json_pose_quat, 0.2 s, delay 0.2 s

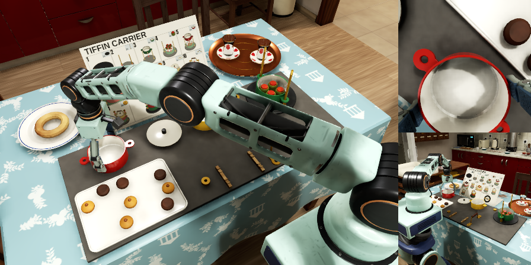R 620 363 49, 1 0 -100, -85 53 0, 119. Base. Camera -45 368 829, 58 -29 -76, -47 -88 -2
{"arm": {"position": [0.620, 0.363, 0.049], "rotation": [0.002, -0.485, 0.875, -0.001], "gripper": 0.119}, "base": [0.000, 0.000, 0.000]}

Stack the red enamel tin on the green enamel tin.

{"arm": {"position": [0.620, 0.362, 0.071], "gripper": 0.107}}
